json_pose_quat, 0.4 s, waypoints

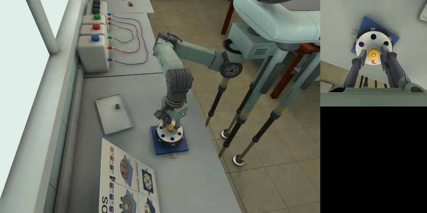R 603 310 917, -1 0 -100, 47 -88 0, 37. Base. Camera 764 739 1541, -16 -65 -75, -98 18 6
{"arm": {"position": [0.603, 0.310, 0.917], "rotation": [0.001, -0.970, -0.243, 0.003], "gripper": 0.037}, "base": [0.000, 0.000, 0.000]}

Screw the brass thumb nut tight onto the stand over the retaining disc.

{"arm": {"position": [0.603, 0.310, 0.918], "rotation": [0.001, -0.783, -0.623, 0.000]}, "base": [-0.001, 0.000, 0.000]}
